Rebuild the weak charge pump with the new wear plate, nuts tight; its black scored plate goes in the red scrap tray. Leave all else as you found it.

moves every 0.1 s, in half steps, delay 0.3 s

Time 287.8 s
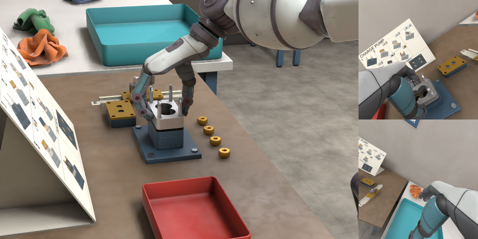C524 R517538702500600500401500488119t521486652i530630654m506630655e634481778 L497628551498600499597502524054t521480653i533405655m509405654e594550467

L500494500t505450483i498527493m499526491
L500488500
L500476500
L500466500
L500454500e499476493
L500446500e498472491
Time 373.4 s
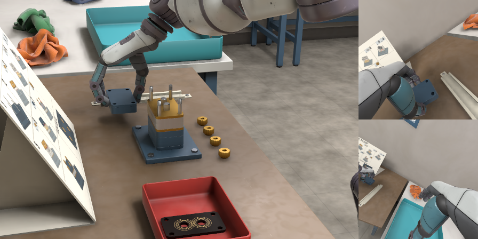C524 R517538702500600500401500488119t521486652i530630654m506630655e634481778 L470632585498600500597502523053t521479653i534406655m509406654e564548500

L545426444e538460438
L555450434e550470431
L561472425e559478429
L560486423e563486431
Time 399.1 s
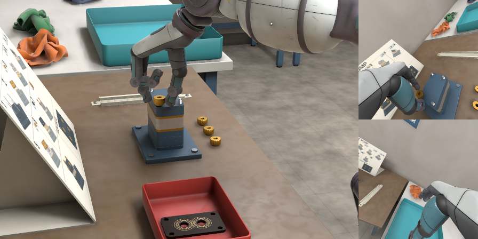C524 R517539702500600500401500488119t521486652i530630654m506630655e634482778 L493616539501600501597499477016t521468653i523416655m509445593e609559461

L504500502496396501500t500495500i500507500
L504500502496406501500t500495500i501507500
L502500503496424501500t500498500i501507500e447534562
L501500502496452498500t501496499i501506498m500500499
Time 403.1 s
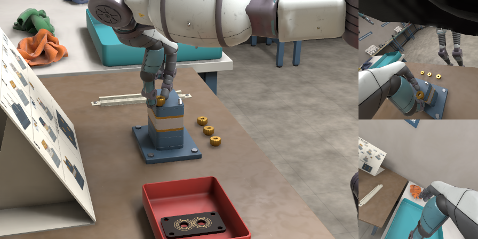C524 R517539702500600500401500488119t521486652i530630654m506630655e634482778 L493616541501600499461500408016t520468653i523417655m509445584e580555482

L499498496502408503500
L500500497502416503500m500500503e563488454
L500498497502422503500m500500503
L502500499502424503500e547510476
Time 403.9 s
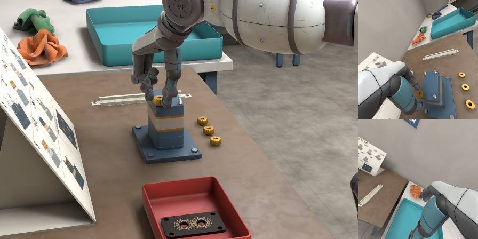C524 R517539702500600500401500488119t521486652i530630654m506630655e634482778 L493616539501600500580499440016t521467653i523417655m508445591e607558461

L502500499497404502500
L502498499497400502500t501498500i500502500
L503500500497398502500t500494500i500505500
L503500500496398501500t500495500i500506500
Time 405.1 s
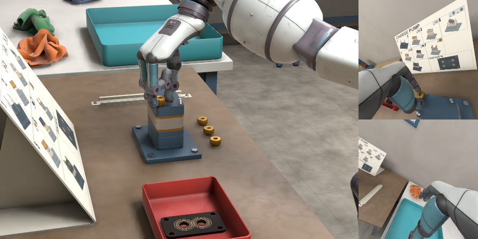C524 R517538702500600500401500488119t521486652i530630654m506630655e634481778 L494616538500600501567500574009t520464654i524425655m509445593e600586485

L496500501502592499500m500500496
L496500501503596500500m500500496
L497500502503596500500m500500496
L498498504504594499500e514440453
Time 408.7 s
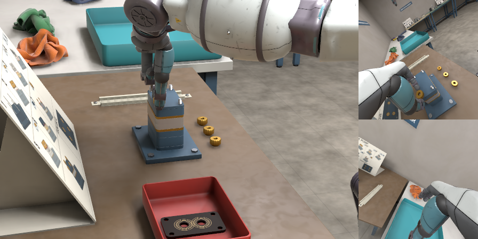C524 R517539702500600500401500488119t521486652i530630654m506630655e634482778 L492616540501600499530499405015t521467653i523417655m509446592e598562469

L500500497501426502500
L500498497500426503500
L502500499500426503500e523504490
L502500499500426503500
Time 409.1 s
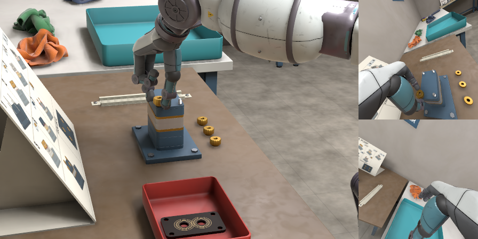C524 R517538702500600500401500488119t521486652i530630654m506630655e634482778 L492616539501600500574499433015t521467653i523417655m509446592e607562463

L503498498500426503500
L504500499500426503500
L502498499498426501500
L501500502498424501500
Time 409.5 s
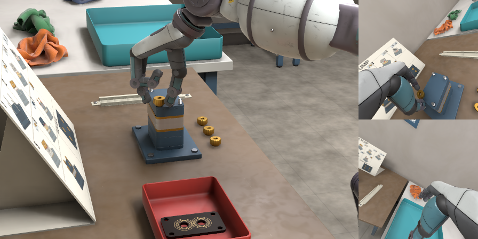C524 R517538702500600500401500488119t521486652i530630654m506630655e634482778 L493616539501600501598499479015t521467653i523417655m509446592e610564463

L501500502497424500500t500498500i500503500e463534544
L503500500497426500500t500496500i501506500
L501498502496428501500t500496500i501506500
L504502502497432500500t500501500i501506500
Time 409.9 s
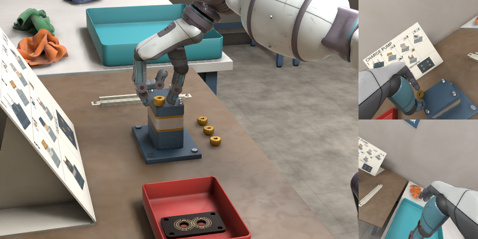C524 R517538702500600500401500488119t521486652i530630654m506630655e634482778 L493616538500600502597500525015t521467653i523417655m509446592e608570467

L502500503497442500500i500506500
L501500502496466498500t501496499i501504499e470510530
L500500503496492498500t501489498i501509497m500500497
L500498500497518500500t502484496i503515494m500501496
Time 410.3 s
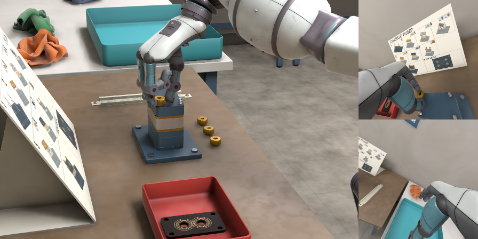C524 R517538702500600500401500488119t521486652i530630654m506630655e634481778 L494616538499600502570499571011t521466653i524424656m509446593e599579480

L499498498500540500500t502484496i503516495m500500496
L497498500500566500500t502490498i502511497m500500496
L496498501500586500500t501488497i501512496m500500496e548456435
L496498501500594500500t501486496i501514495m500500496
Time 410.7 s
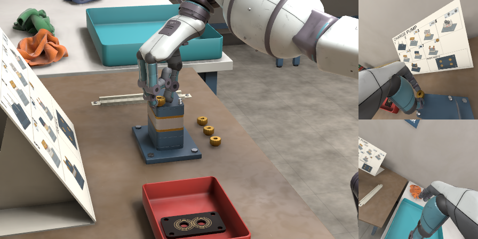C524 R517539702500600500401500488119t521486652i530630654m506630655e633482778 L494616538500600500573500569007t521464653i524425655m509446589e598578480

L496498501503594500500t501485496i502516495m500500496
L496498501504594499500m500500496
L497498502506592501500m500500496e518442461
L497498502506584501500m500499497
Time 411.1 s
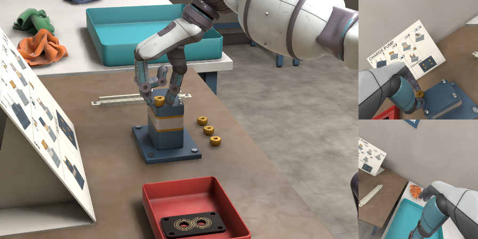C524 R517538702500600500401500488119t521486652i530630654m506630655e634482778 L493616538501600498600500508007t521463653i524425655m509446584e608568466

L498498501503578500500
L500498503503576500500
L500498503503576498500
L500498503503578498500
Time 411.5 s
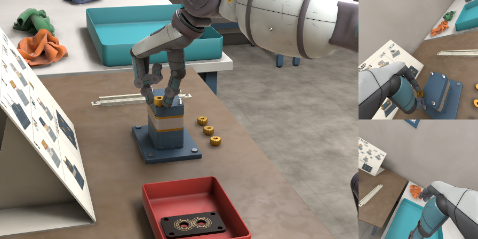C524 R517538702500600500401500488119t521486652i530630654m506630655e634481778 L493616539500600499590500456007t521463653i524425655m509445580e609560461

L501498504502580499500
L501498504502584499500t502486496m500499499
L501500504500588497500e430498550
L504500505500592497500
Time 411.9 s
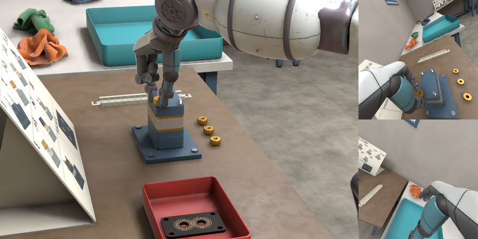C524 R517539702500600500401500488119t521486652i530630654m506630655e634481778 L492616539500600500553500415007t521463653i524424655m509445579e604558463

L504498505498594497500
L504498505498594497500t502488497i502514495
L502498503496582498500t502495499i501506498
L504498502497564500500t501500500i500499500e446480544
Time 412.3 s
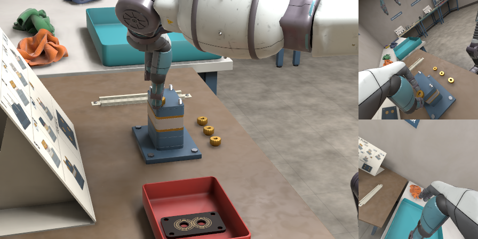C524 R517539702500600500401500488119t521486652i530630654m506630655e634481778 L492616540499600501493501400008t520463653i524424655m509444579e592559473

L503498500497538500500
Lt500500499i500499500
Li500499500
Lt500501500i500497500
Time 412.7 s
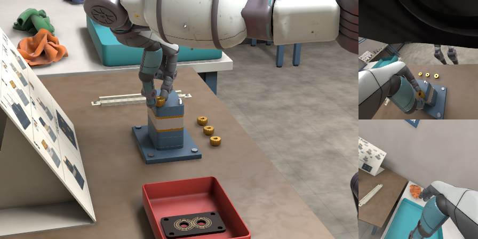C524 R517539702500600500401500488119t521486652i530630654m506630655e633481778 L493616541500600501443501418011t521465653i524424655m509444579e579557484

Lt500504500i499493500m500500502
Lt500505501m500501506
L500500500499498498500t500503501i499497500m500500507
L500500500499482498500t500499500m500501505
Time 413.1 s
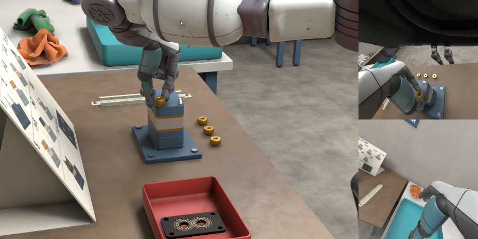C524 R517538702500600500401500488119t521486652i530630654m506630655e634482778 L493616541500600500441500420014t521467653i523420655m509444579e577556486

L499500498500458500500m500500503
L499500496501440502500m500500503
L499498496501430502500t500499500
L499500496501426502500m500500503e563506444
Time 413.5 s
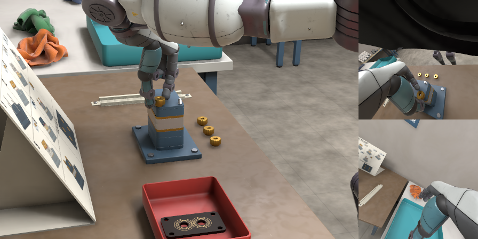C524 R517539702500600500401500488119t521486652i530630654m506630655e634482778 L493616541501600499452500412017t521469653i523416655m509445586e579557484

L499500496501426502500m499500503
L499500496501426502500
L500500497502426503500m500500502
L500500497502426503500m500500502
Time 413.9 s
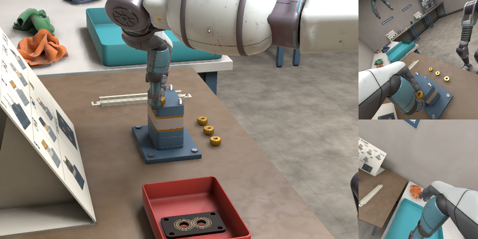C524 R517538702500600500401500488119t521486652i530630654m506630655e634482778 L492616540501600499500499400016t521468653i523416655m509445590e591558473

L499498496502426503500e555490457
L499498496501424504500
L502498496500424503500m500500501
L502498499500426503500
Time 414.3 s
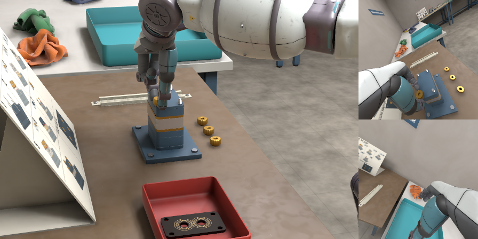C524 R517538702500600500401500488119t521486652i530630654m506630655e634482778 L492616539502600500551499414016t521468653i523416655m508445592e602558465

L502500499501426504500
L502500499501426504500
L503500498500426503500
L502498499500426503500
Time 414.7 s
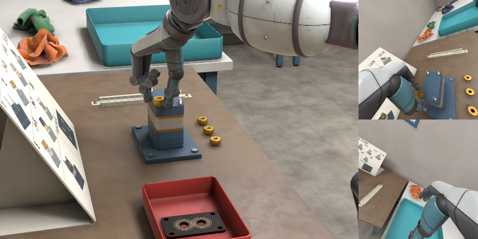C524 R517538702500600500401500488119t521486652i530630654m506630655e634482778 L493616539501600500587499451016t521468653i523416655m508445593e608557460

L503500500498426501500
L503500500498426501500e476530531
L500498500498424501500t500499500i500503500
L501498502498424501500t500496500i501506500
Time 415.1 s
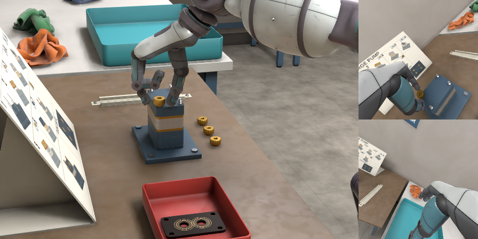C524 R517538702500600500401500488119t521486652i530630654m506630655e634482778 L493616538501600501600499502016t521468653i523416655m508445593e608564463

L504502502497426500500t500495500i501507500
L504500502496432501500i501507500e452530552
L501498502496438498500t500501500i500506500
L501500502496458498500t501498500i500504499
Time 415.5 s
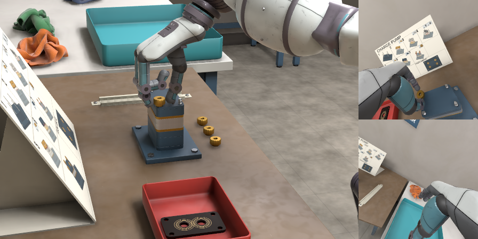C524 R517539702500600500401500488119t521486652i530630654m506630655e634481778 L494616538500600502589499546012t521465653i523421655m508445593e604569469

Lt502491498i502509497m500500497
L500500500497512500500t502484496i502514495m500501496
L498498501498534501500t503483495i503516494
L497498500500560500500t503483495i503517494m500500496e536468452
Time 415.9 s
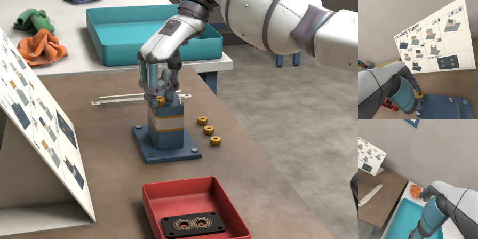C524 R517539702500600500401500488119t521486652i530630654m506630655e634482778 L494616538500600501566500575009t521465653i524425655m508445592e596574479

L496498501500580500500t502487497i502513496m500500496
L496498501501592502500t502491498i501511497m500500496
L496498501503594500500t502489498i502512497m500500496e547452443
L497498502503592500500t502487497i502514496m500500496
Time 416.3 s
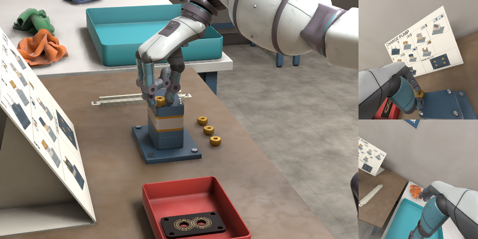C524 R517538701500600500401500488119t521486652i530630654m506630655e634482778 L494616538500600499589500545007t521463653i524425655m509446587e602569471

L497498502504590499500t503485496i503516495m500500496e522450463
L498500504504584499500t503484495i503518494m500500496e508450474
L498498504504578499500m500499497
L498498504504574499500
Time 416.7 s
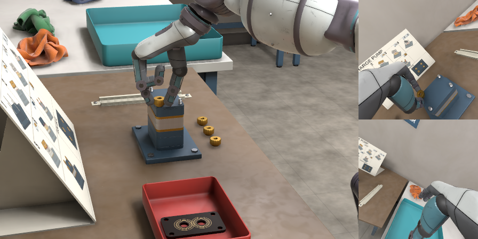C524 R517538702500600500401500488119t521486652i530630654m506630655e634482778 L493616538500600498598499481007t520463653i524424655m509446582e608560461

L501498504504572499500t503484496m500499499
L501498504502572499500
L501498504502574499500
L502498506500580497500
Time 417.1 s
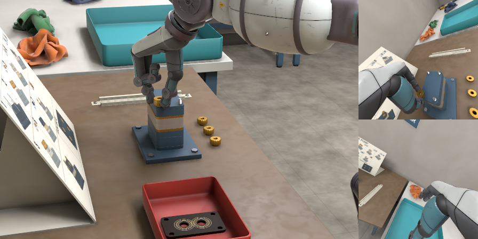C524 R517539702500600500401500488119t521486652i530630654m506630655e634481778 L492616539500600500574500433007t520462653i524425655m509445579e606554460

L504500505500586497500
L504500505500590497500e429502552
L504500505499594498500
L505498504498594497500
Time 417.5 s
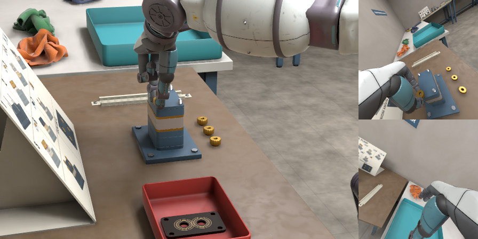C524 R517538702500600500401500488119t521486652i530630654m506630655e634481778 L492616540499600500527501404007t520462653i524425655m509444579e597556467

L505498504498590497500t503490498i502511497
L505498504496574498500t501497499i501503499e437484556
L506498501496554498500t500500499i500499500
L504498499496528498500t500500499
